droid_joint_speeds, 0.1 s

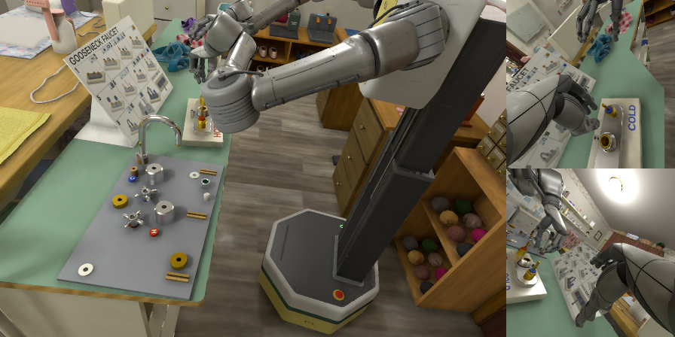R joints 59 66 -86 87 20 31 53, 699 -211 1031, 27 55 -79, 35 70 62, 104, tips 9 -10 133, 25 112 135, 6 113 135, -11 113 131. L joints 58 38 -68 114 37 -69 55, 619 1 990, 1 0 -100, -83 55 -1, 16, tips 16 -34 134, 26 -67 135, 6 -67 135, -10 -44 71. Torso joints 812. Base. Camera 266 935 1479, 11 -75 -66, -96 -25 12

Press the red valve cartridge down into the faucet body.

[0.00, 0.00, 0.00, -0.01, 0.00, 0.02, 0.00, 0.00, 0.000, 0.000, 0.000, 0.000, 0.000, 0.000, 0.000, 0.000, 0.000, 0.000, 0.000, 0.000, -0.32, 0.64, 0.15, 0.53, 0.05, 0.12, -0.12, 0.84, 0.000, 0.000, 0.000, 0.000, 0.000, 0.000, 0.000, 0.000, 0.000, 0.000, 0.000, 0.000, 0.000, 0.000, 0.000, 0.00]
